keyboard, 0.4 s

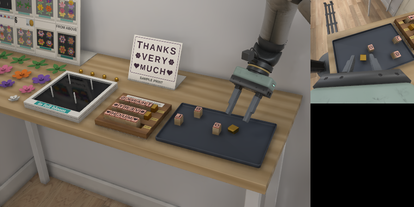R 199 650 931, -45 75 -49, -75 -3 66, 44. Base. Camera 705, -2 55 84, 100 4 0

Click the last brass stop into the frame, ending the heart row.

> f8 w1 k3 e4 j1
